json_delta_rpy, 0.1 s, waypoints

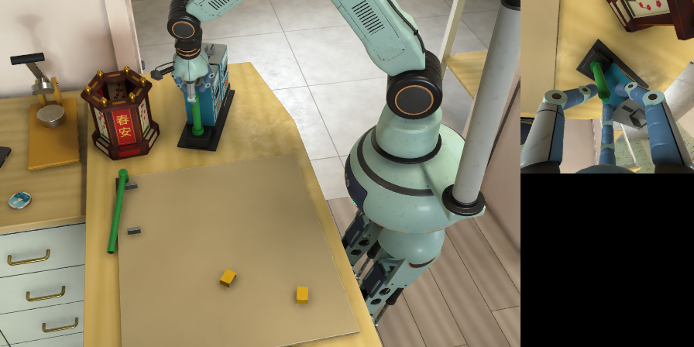R 465 -250 174, -3 -23 -97, -15 -96 24, 30, tips 0 -24 146, 20 10 147, -19 12 146. Base. Camera 523 940 1046, -14 -70 -70, -98 19 1

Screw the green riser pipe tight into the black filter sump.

{"arm": {"position": {"x": 0.2, "y": -0.2, "z": -5.7}, "rotation": {"roll": -1.8, "pitch": 1.6, "yaw": 4.3}, "grip": 0.22, "thumb": {"thumb_x": 0.0, "thumb_y": 1.4, "thumb_z": 1.0}, "index": {"index_x": 0.4, "index_y": 1.1, "index_z": 0.2}, "middle": {"middle_x": -0.6, "middle_y": -0.4, "middle_z": 0.1}}, "base": {"forward": -0.6, "left": 0.6, "turn_left": 0.1}}
